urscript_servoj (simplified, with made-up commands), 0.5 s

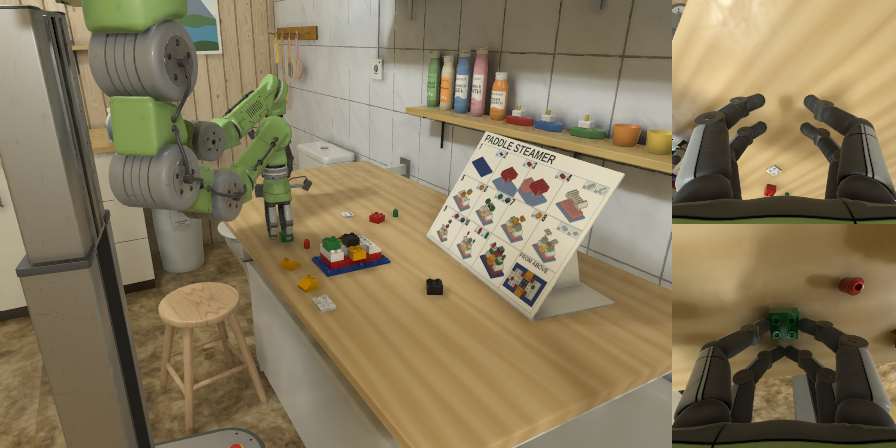R joints -57 -5 57 55 130 135 -84, 318 175 882, 0 0 -100, 1 -100 0, 29, tips 18 -22 147, 18 23 146, -18 7 147, -18 -6 147. L joints 42 -24 84 54 118 150 -52, 371 457 955, 0 0 -100, 63 78 0, 42, tips 19 29 147, 18 -29 147, -18 -29 147, -18 29 146. Torso joints 741. Base. Camera 132 -988 1360, 26 89 -36, 96 -29 -2
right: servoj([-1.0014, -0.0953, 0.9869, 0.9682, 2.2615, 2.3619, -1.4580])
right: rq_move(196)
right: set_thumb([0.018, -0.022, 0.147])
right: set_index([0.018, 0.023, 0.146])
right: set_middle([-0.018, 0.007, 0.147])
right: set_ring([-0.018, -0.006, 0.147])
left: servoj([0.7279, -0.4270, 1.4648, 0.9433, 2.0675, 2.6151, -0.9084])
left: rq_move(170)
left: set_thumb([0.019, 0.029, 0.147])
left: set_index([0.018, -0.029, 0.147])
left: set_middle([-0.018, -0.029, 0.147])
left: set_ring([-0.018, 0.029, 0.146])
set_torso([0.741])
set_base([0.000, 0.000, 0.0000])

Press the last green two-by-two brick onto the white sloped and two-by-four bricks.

right: servoj([-0.9945, -0.1043, 1.0438, 0.9546, 2.2136, 2.4301, -1.4737])
right: rq_move(235)
right: set_thumb([0.018, 0.011, 0.129])
right: set_index([0.018, -0.022, 0.120])
right: set_middle([-0.018, -0.036, 0.112])
right: set_ring([-0.018, 0.038, 0.111])
left: rq_move(169)
